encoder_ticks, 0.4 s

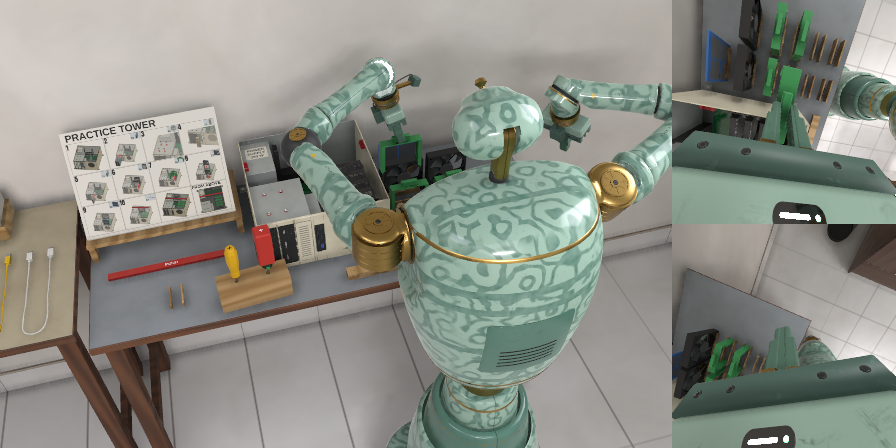R joints 123 69 -109 134 -137 119 76, 386 -338 1080, 20 -27 -94, -82 -58 -1, 0. L joints 100 23 -84 81 132 -102 0, 533 56 1090, 0 -27 -96, -100 0 0, 11. Torso joints 347. Base. Camera -878 482 2238, 70 -12 -70, -22 -97 -6
3447,2838,811,3567,485,3407,2910,0,3190,2313,1090,2971,3551,887,2051,11,347,0,0,2048

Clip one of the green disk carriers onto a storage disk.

3447,2838,811,3567,485,3408,2910,0,3180,2328,1120,2775,3584,804,1886,0,347,0,0,2048
